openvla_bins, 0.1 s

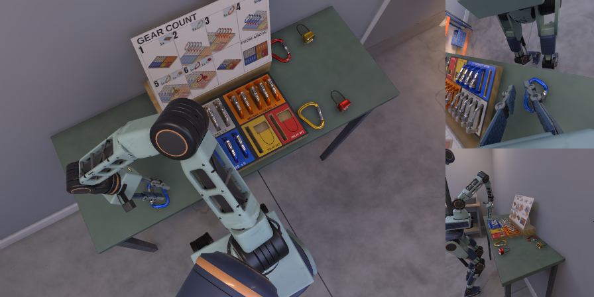R -194 132 1084, 55 21 81, -48 87 10, 24. Base. Camera 1143, 0 -32 -95

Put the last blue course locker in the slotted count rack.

123 134 126 110 130 104 44 128 128 128
